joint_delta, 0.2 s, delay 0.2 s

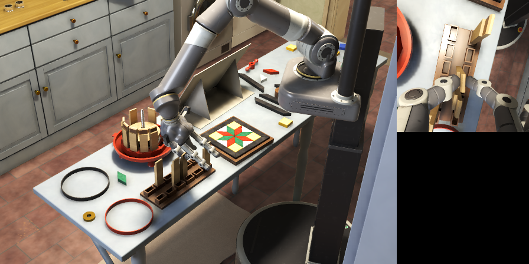R joints -36 50 6 95 -27 60 -132, 464 311 917, -15 -23 -96, -95 29 8, 6, tips 0 -16 176, 30 125 157, 0 13 178, -30 121 160. Torso joints 876. Base. Camera -11 1821 2147, 22 -78 -58, -96 -27 1

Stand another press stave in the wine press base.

R501484502507498510496494t500511496i500493506m500482492r500498501 B500500500
